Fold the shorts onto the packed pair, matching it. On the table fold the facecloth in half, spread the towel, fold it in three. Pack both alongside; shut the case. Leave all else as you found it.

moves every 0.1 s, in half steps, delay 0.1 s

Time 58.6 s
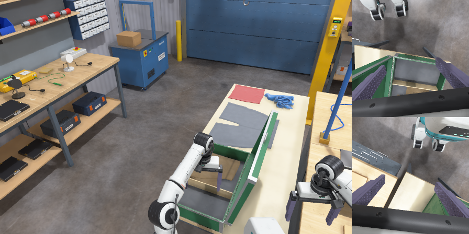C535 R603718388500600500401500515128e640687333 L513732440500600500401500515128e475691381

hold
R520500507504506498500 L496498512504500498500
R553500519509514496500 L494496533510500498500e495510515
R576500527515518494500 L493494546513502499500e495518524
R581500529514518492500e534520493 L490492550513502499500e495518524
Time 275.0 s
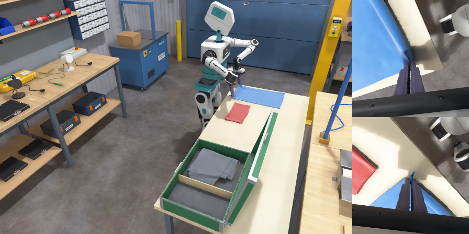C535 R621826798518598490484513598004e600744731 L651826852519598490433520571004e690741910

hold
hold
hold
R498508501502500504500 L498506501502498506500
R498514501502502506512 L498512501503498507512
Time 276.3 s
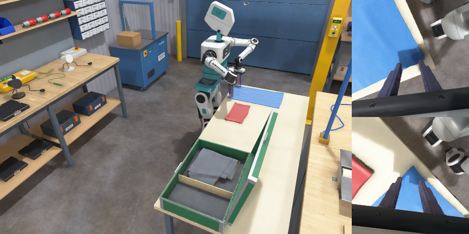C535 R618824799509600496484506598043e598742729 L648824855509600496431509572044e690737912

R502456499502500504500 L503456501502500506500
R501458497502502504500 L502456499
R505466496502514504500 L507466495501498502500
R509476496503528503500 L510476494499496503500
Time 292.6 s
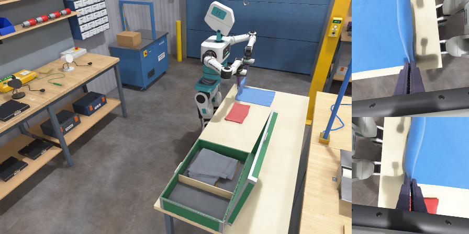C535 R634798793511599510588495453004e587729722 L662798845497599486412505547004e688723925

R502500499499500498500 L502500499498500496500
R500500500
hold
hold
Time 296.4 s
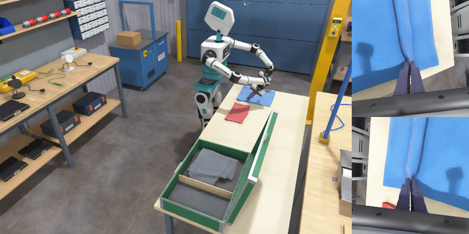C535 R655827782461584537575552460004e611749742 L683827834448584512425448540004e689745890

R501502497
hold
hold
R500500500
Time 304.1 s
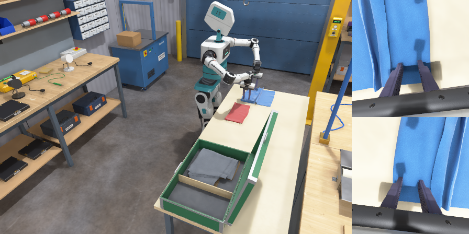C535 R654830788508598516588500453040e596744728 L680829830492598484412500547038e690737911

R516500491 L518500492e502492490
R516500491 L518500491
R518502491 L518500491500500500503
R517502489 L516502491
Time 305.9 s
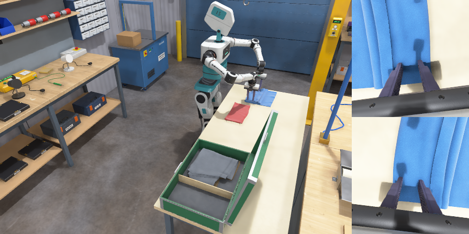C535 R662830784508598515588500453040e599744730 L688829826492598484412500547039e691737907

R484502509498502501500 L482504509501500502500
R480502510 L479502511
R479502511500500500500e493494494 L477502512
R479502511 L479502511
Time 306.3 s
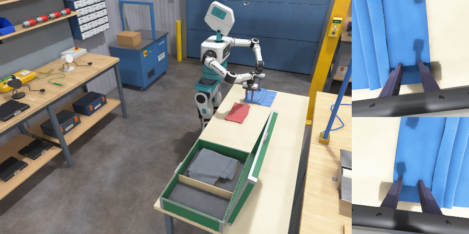C535 R659830786508599515588499452040e598744730 L684830828492598485412500547039e691737908

R479500511 L479500511
R479502513 L477500512
R479502513 L477502512
R479502511 L479502511
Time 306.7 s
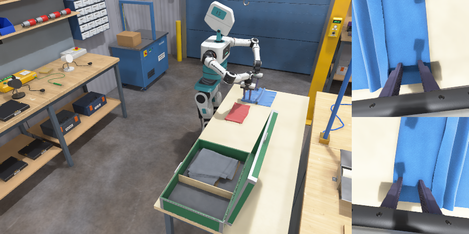C535 R654830788509599515588499452040e596743728 L680829830492598485412500547039e691737911

R479502511 L479502511
R479502511 L479502513
R479502511 L477500514
R479502511 L477500512
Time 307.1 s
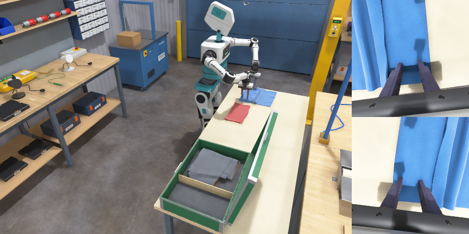C535 R650830791509599515588499452040e595743728 L675830833492598485412500547039e690737913

R479502511 L479502511
R479502511 L479502511
R479502511 L479502511
R480502510 L479502511
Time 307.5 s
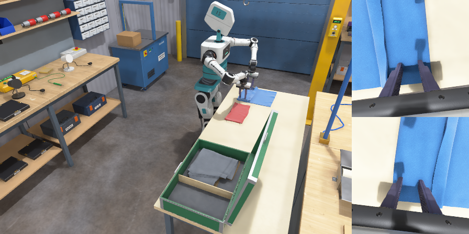C535 R645830793509599515588499452040e593744727 L670830835492598485412500547039e690737915

R488502507 L486500508
hold
hold
hold
hold
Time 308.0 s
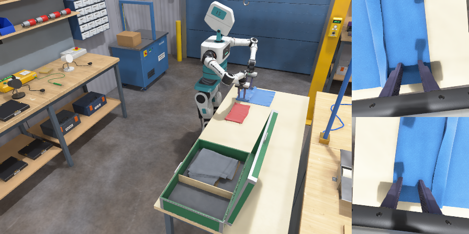C535 R643830794509599515588499452040e593744727 L668830837492598485412500547039e690737916

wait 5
R498500501498500496497 L500502500498502496500
R498500501498500494500 L500500500497502493500
R498500501497498493500 L500500500496500491500
R502498499497500493508 L499498498494498492506e500492500
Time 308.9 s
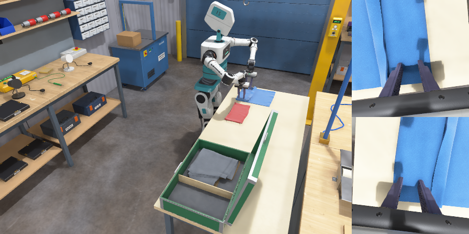C535 R643830794510598514588498452038e592744727 L668830837493598484412502548039e690737916

R504498498498500494500 L501500497
R507500497499500498514 L506500498499500498512
R507502497 L507500497
R507500497500500500506 L507500497500500500506
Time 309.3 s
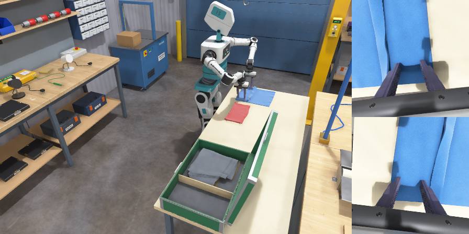C535 R643829794514598512588493453051e592744726 L668829836498598481412507547051e690736916

R507500497 L507500495
R507500497499500498506 L507500495500500500506
R507500497 L507500497
R507500495500500500506 L507500497500500500506
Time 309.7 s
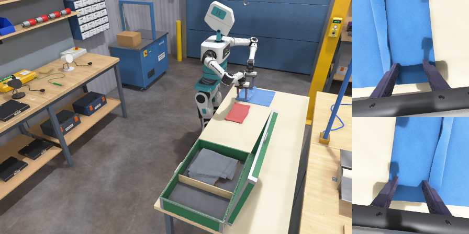C535 R645829793514598512588493453063e592744727 L670829835498598481412507547063e690736916

R507500495 L507500497
R507502497500500500506 L507500495500500500506
R507502497 L507500495
R506500498500500500506 L506500498499500498506
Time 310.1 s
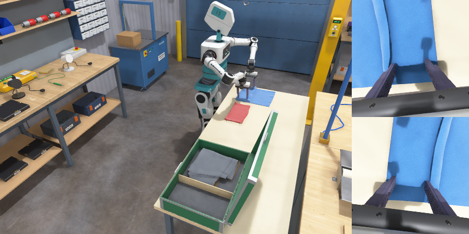C535 R646829793514598512588493453075e592744727 L671829835498598482412507547075e690736915

R507500497 L506500498
R507502495499500498506 L507502497500500500506
R507500495 L507500495
R505500496500500500506 L505500496500500500506
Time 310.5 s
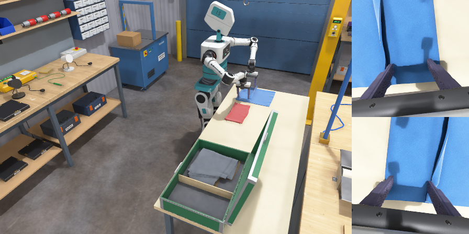C535 R648829792514598512588493453087e593744727 L673829834498598481412507547087e690736915

R507502497 L507500497
R507502497500500500506 L507502497500500500506
R507500497 L507500497
R507500497500500500506 L505500496500500500506
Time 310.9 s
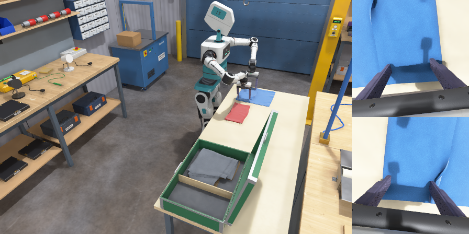C535 R649829791514598512588493453099e593744727 L674829833498598482412507547099e690736914

R507500497 L507500495
R505502496500500500506 L506502498500500500506
R507502495 L507500497
R505502496500500500506 L507500497499500498506
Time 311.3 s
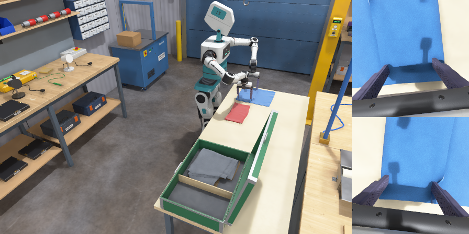C535 R650829791514598512588493453111e593743727 L675829833498598482412507547111e690736914

R506502498 L507500497
R506500498 L506500498
hold
hold
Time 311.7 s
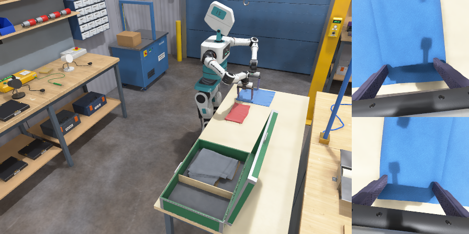C535 R651829790514598513588494453117e594743727 L676829832498598481412507547117e690736914

hold
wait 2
R509480496499500498483 L502482499500502500483
R520462490497500499460 L506464498501502502460
R529462481498500501460e511472500 L522464491501500502460
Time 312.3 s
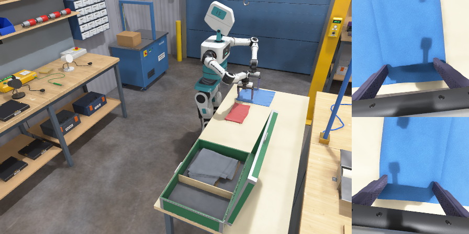C535 R652827789515598512588493453117e594742727 L677827832498598482412507548117e690735914

R538474476502500504460 L540474486503498501460
R542478470502500504460 L547478483503500503469
R542478470500500504475 L548478480503500503500
R540480471500500504500 L547480483503500503500
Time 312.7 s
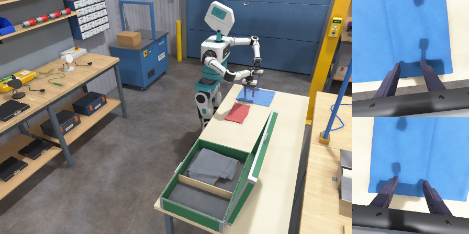C535 R660820784513598512588495453054e596738727 L684820829496598483412505548049e691732912

R540480471500500504500 L548480485503500501500
R541480468 L550480484503500501500
R542478470499500503500 L549480482503500501500
R540480471500500504500 L549480482503500501500
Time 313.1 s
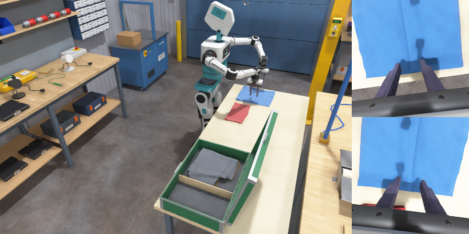C535 R669816777509599512588497453050e600736729 L694816826494599486412502548049e691730908

R542482470500500504482 L550482484503500501482
R547496468 L553496480503500501500
R553508465 L557508476
R555516464 L559516476
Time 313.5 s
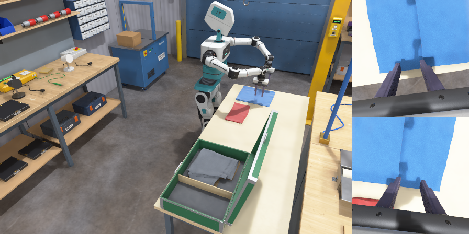C535 R678813771506599512588500453050e606735733 L705813821493599488412500548049e692730901

R555516464 L562516477
R555516464 L562516477
R552514468 L555514477
R533508480 L533510486
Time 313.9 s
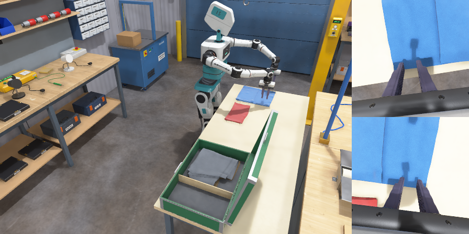C535 R690816763506599513588501453032e613737740 L719816816492599488412499548031e691734890

hold
L502498499
hold
hold
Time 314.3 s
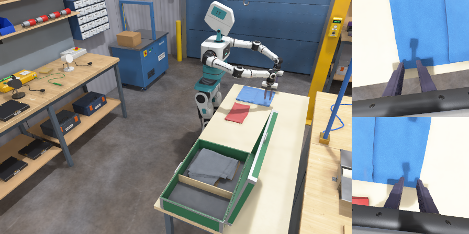C535 R694817760506599512588500453032e616738744 L723817814493599488412499548031e690735886

hold
R502500499 L503500501
hold
hold
